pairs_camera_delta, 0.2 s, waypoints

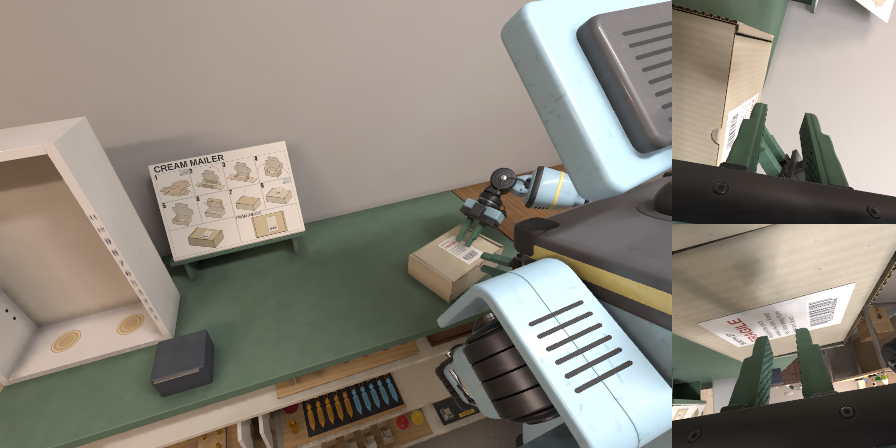R 391 51 992, -51 85 9, 59 43 -69, 22. L 393 101 847, -64 -22 73, -20 -87 -45, 30. Base. Camera 753, -8 -81 -58

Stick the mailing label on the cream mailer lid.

R: position x=+14 y=+25 z=-2 rotation rx=-0.3 ry=+0.0 rz=-0.2 | L: position x=-72 y=+9 z=-55 rotation rx=+1.0 ry=-10.0 rz=-4.8 grip=+40 | base forward=+0 left=+0 turn_left=+0.0
